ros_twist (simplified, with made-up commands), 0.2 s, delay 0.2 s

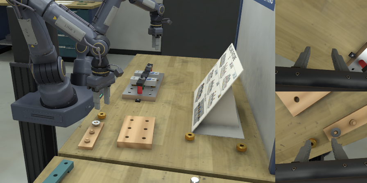R 313 -265 88, 0 0 -100, -31 -95 0, 47. L 361 518 133, 0 0 -100, 50 -87 0, 49. Base. Camera 695 -1231 559, -23 90 -38, 97 25 1

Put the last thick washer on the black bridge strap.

right_twist: {linear: {x: -0.009, y: -0.039, z: -0.043}, angular: {x: 0.00, y: 0.00, z: -0.03}}
right_gripper: {position: 0.047}
left_twist: {linear: {x: 0.001, y: -0.002, z: 0.001}, angular: {x: 0.00, y: 0.00, z: 0.00}}
left_gripper: {position: 0.049}
cmd_vel: {linear: {x: 0.000, y: 0.000}, angular: {z: 0.00}}
